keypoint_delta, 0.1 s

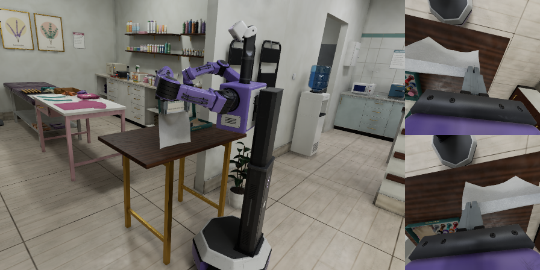R -76 326 1534, -1 100 -1, -68 -1 -74, 2. L -200 327 1400, -1 100 0, -68 -1 -73, 2. Base. Camera 579, 2 31 95, 100 -7 0

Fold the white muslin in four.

R522490511499500497505500504 L523490511503500504497500497
